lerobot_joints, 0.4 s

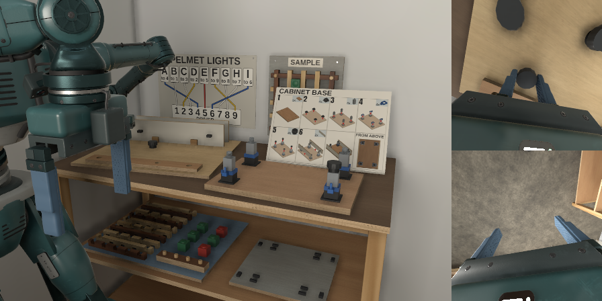R joints 101 48 -90 90 -83 98 -138, 502 -264 273, 0 0 -100, 0 100 0, 110. L joints 104 70 108 95 88 58 -53, -108 618 48, -1 0 -100, 93 36 -1, 39. Torso joints 421. Base. Camera 803 -603 462, -34 89 -29, 93 36 0
{"right_j1.pos": 100.7, "right_j2.pos": 48.3, "right_j3.pos": -90.0, "right_j4.pos": 89.5, "right_j5.pos": -82.9, "right_j6.pos": 98.0, "right_j7.pos": -138.2, "right_grip.pos": 100, "left_j1.pos": 103.7, "left_j2.pos": 70.2, "left_j3.pos": 107.9, "left_j4.pos": 95.4, "left_j5.pos": 88.0, "left_j6.pos": 58.4, "left_j7.pos": -53.2, "left_grip.pos": 35, "t1.pos": 420.9, "forward.pos": 0.0, "left.pos": 0.0, "turn_left.pos": 0.0}

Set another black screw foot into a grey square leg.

{"right_j1.pos": 100.7, "right_j2.pos": 48.3, "right_j3.pos": -90.0, "right_j4.pos": 89.5, "right_j5.pos": -82.9, "right_j6.pos": 98.0, "right_j7.pos": -138.3, "right_grip.pos": 100, "left_j1.pos": 106.3, "left_j2.pos": 51.1, "left_j3.pos": 106.6, "left_j4.pos": 109.1, "left_j5.pos": 89.1, "left_j6.pos": 58.7, "left_j7.pos": -26.4, "left_grip.pos": 27, "t1.pos": 420.9, "forward.pos": 0.0, "left.pos": 0.0, "turn_left.pos": 0.0}
